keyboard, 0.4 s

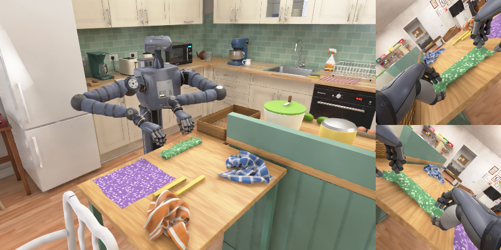R -158 622 1212, 34 93 -16, 78 -37 -50, 29, tips 15 25 124, 21 69 125, 4 69 125, -13 69 122, -27 71 109. L -29 623 1342, 16 93 -34, -51 38 77, 28, tips 15 -25 125, 21 -68 125, 4 -69 125, -13 -69 122, -28 -71 109. Base. Camera 679, -1 40 92, 100 2 0

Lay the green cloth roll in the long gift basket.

R> a2 r7 w2 L> a1 r7 w2
